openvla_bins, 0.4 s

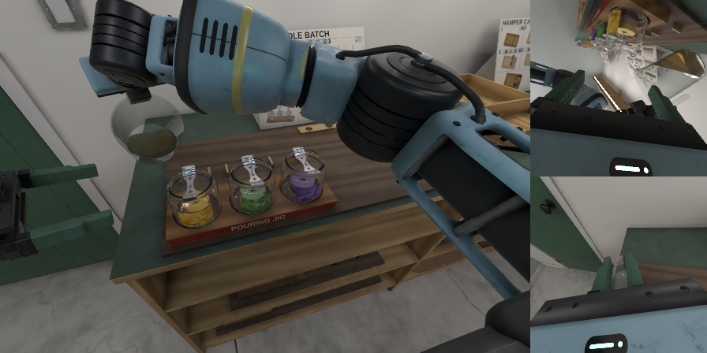R -267 -179 435, -52 -13 84, 81 -39 44, 22. L -243 23 315, 76 -22 61, -62 -53 58, 108. Base. Head -16 42. Camera 404, 0 -74 -68

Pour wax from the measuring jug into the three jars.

128 128 128 128 128 128 1 128 128 128 128 128 128 251 128 128 128 128 128
